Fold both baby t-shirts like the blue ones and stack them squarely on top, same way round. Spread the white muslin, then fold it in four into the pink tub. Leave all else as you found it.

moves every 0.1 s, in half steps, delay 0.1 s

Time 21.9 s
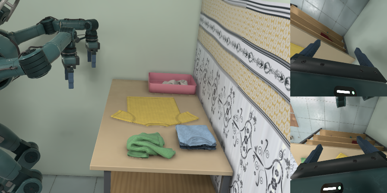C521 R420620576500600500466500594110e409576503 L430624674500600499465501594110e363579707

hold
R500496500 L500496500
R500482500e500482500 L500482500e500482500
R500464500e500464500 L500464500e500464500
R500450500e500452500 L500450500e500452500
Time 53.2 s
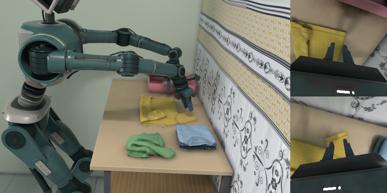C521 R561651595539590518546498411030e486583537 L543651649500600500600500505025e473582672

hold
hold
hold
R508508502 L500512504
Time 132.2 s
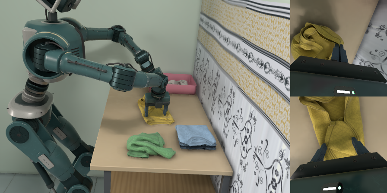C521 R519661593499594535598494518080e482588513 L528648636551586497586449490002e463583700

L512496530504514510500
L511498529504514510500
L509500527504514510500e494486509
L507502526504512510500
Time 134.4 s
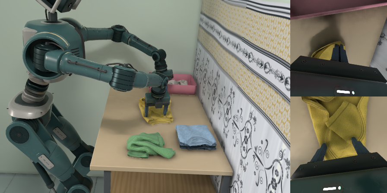C521 R519661593499594535598494518080e483588513 L536656656523597495592477467002e463583699

L515512509499482505500
L511510507499482505500
L510506505499484505510
L509504504500490504508
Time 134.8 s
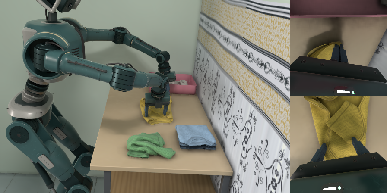C521 R519661593499594535598494518080e483588513 L539659658519598497596481479002e466585696

L507502503499496503513
hold
L504500502500500500520
hold
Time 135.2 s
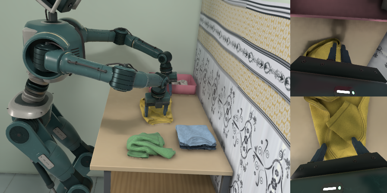C521 R519661593499594535598494518080e483588513 L540659658517599497597483484019e467585694

hold
hold
hold
L499488498e498488504
Re501494502 L499472498e499478503
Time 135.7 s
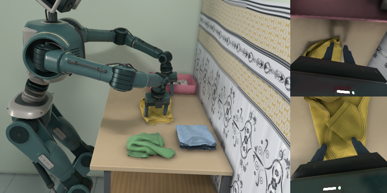C521 R519661593499594535598494518080e483588513 L541659659517599497597483484030e467585694

L496452498
L492442495
L489448493
L490460492
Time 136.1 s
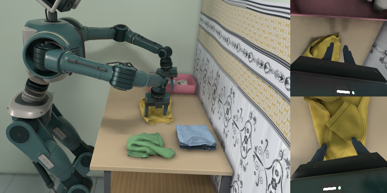C521 R519661593499594535598494518080e483587513 L539649658517598497597483484030e466579696

L489476490501506502500
L488490488502510503500
L486496485501512506500
L484498482501512506500
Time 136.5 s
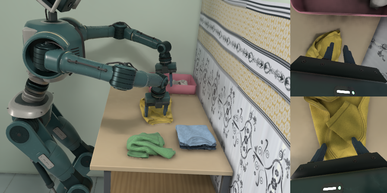C521 R519661593499594535598494518080e483587513 L537645656516599497597484481030e466578696

L480498479501512506500
L478500476501512506500
L476500472504512507500
L473500472504512507500
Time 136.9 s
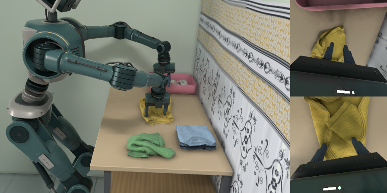C521 R519661593499594535598494518080e483587513 L533644652512599497595488472030e466577695

L472498470501512506500
L470500467501512506500e503490493
L468500463501512506500
L466500460503512505500
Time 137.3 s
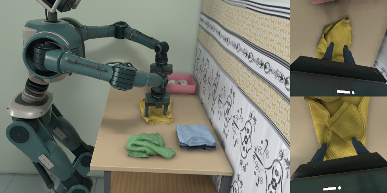C521 R519661593499594535598494518080e483587513 L528644645507600498593493464030e467576694

L463500459501512506500
L462500457501512506500
L461500456501512506500
L463500455501510506500
